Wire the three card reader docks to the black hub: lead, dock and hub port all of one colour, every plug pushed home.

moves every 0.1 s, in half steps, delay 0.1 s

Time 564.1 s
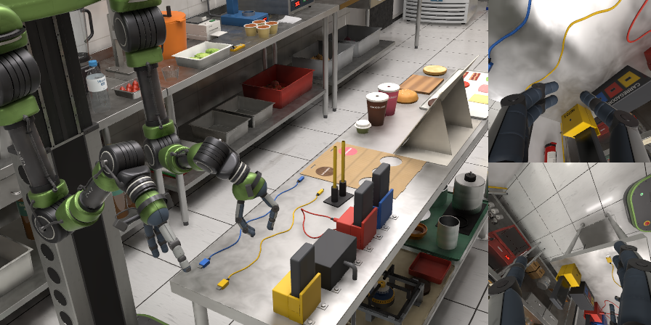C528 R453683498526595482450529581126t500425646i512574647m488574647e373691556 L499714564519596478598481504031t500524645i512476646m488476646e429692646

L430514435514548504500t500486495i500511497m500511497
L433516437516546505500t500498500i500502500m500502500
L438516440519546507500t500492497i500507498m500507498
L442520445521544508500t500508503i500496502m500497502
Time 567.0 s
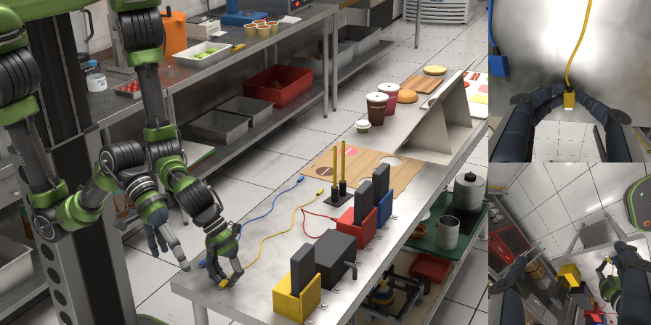C528 R452683498526595482450529581126t500425646i512574647m488574647e373691556 L476736541500600500582500442014t500516646i512486647m488484647e432689632

Li500505500
Li500505500m500499500
Li500505500
Li500505500
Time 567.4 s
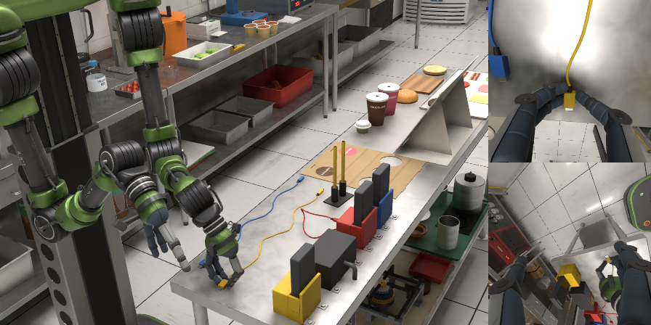C528 R452683498526595482450529581126t500425646i512574647m488574647e373691556 L476736541500600500582500442013t500517645i512490647m488485647e432689632

Lt500496499i500503499m500504499
Lt500491497i500507497m500508498
L499506502t500486494i500510495m500511496
L499498502t500487495
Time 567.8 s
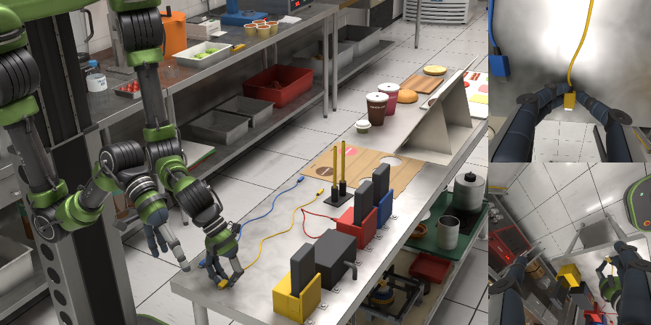C528 R452683498526595482450529581126t500425646i512574647m488574647e373691556 L476736541500600500582500442011t500517645i512491647m488485646e432689632

L498488503i500509496
L505464508497494498500
L512442512490486497500
L523436521485474494500
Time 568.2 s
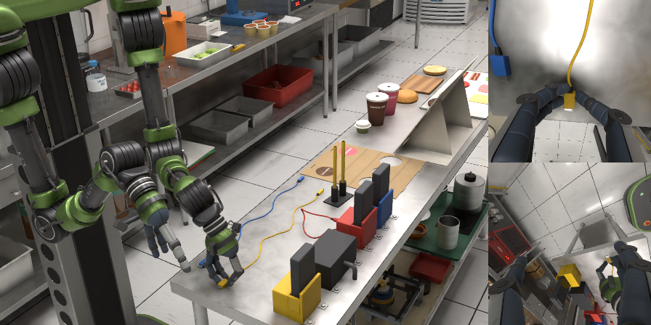C528 R453683497526595482450529581126t500425646i512574647m488574647e373691556 L476735541500600500582500443010t500516645i512492646m488486646e432689632

L530444527479466492500
L539456533477460491500
L543466537475456492500
L546472539475454492500
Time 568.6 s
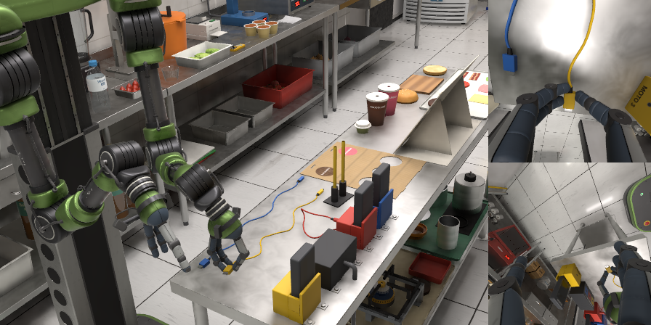C528 R452683498526595482450529581126t500425646i512574647m488574647e373691556 L481726544504599490590492457010t500516645i512492646m488486646e431690636

L548476540476452493500
L552480542478450494500
L555484544480450498500
L559488545484450500500
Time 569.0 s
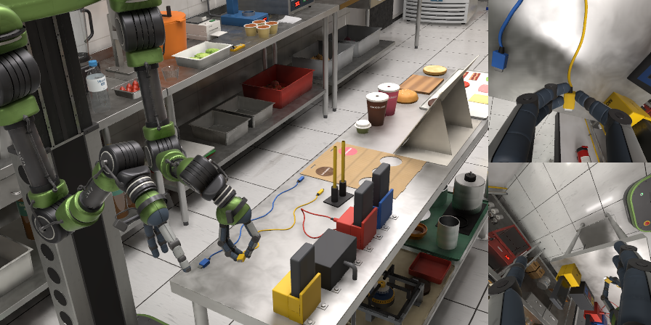C528 R452683498526595482450529581126t500425646i512574647m488574647e373691556 L489722550512597479597484483010t500516645i512492646m488486646e430691641

L563488547486448501500
L564490545489448503500
L566490546492448505500
L567492544498448508500
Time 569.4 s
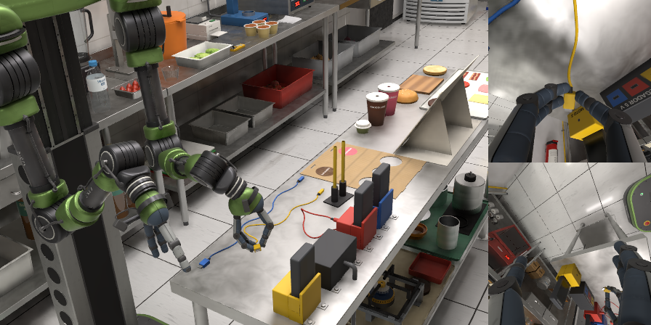C528 R453683498526595482450529581126t500425646i512574647m488574647e373691556 L498720557518595475598485512010t500516645i512492646m488486646e430691642

L567494544501448510500
L566498542503448514500
L564500538507450516500
L563504535508450519500
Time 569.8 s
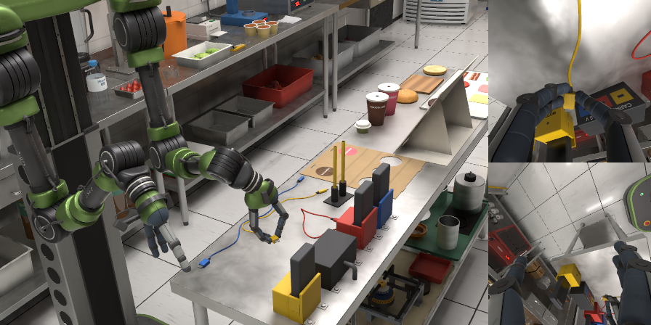C528 R453683498526595482450529581126t500425646i512574647m488574647e373691556 L509719564519596479591490539010t500516645i512492646m488486646e435690637

L559508533510452522500
L559512530512452523500
L556514527513454524500
L556516524513458524500
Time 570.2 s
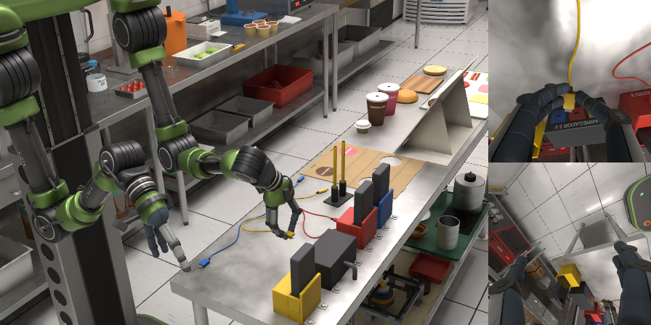C528 R453683498526595482450529581126t500425646i512574647m488574647e373691556 L519721569512599488579497562010t500516645i512492646m488486646e444687629

L554518518512462523500
L549520511509468520500
L544522505508476514500
L530516501507486509500
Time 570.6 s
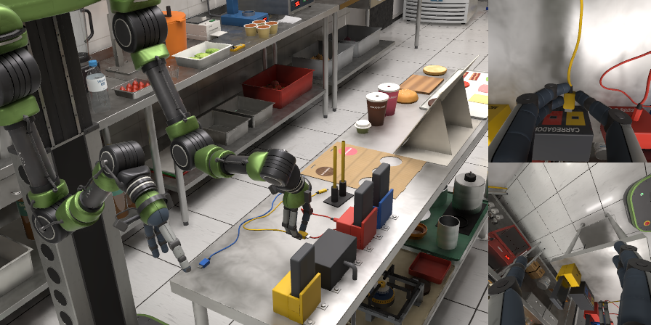C528 R453683498526595482450529581126t500425646i512574647m488574647e373691556 L528724572501600497563502577010t500516645i512492646m488486646e456681622

hold
L504502500
hold
hold
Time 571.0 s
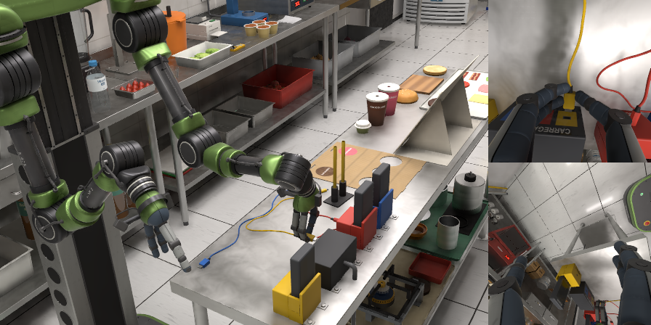C528 R453683498526595482450529581126t500425646i512574647m488574647e373691556 L531726572497600499558502581010t500516645i512492646m488486646e460677618

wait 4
L498498499
hold
hold
hold
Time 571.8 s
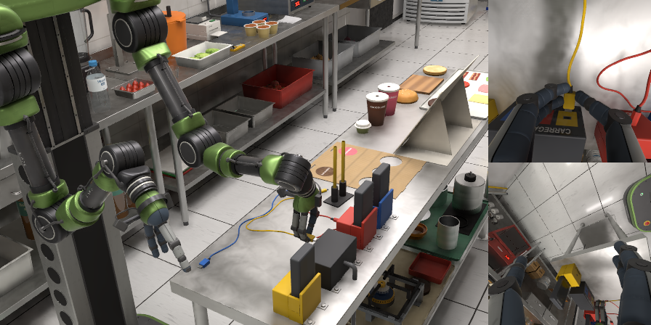C528 R453683498526595482450529581126t500425646i512574647m488574647e373691556 L531726572497600499558502581010t500516645i512492646m488486646e461677618

L505504499495500504500
L512508496493502508500
L517508491
L518504490
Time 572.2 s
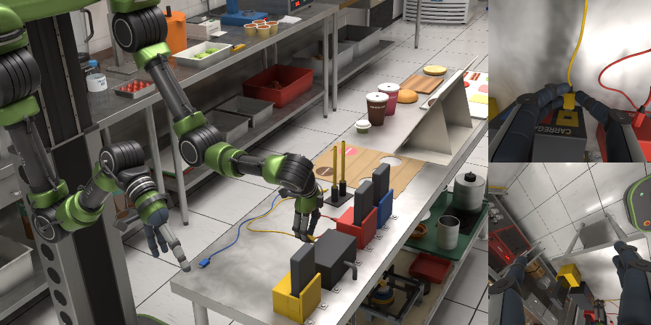C528 R452683498526595482450529581126t500425646i512574647m488574647e373691556 L532727571495600497559505581010t500516645i512492646m488486646e462676618

L514502492
L511500493
L511498493
L510498492
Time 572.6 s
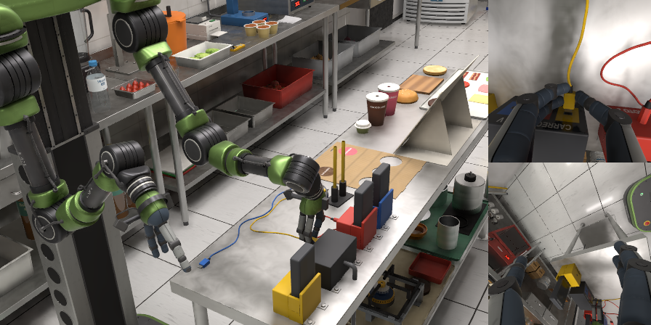C528 R453683498526595482450529581126t500425646i512574647m488574647e373691556 L535728570494600497559506581010t500516645i512492646m488486646e464674616

L508498495
L504498498
hold
hold
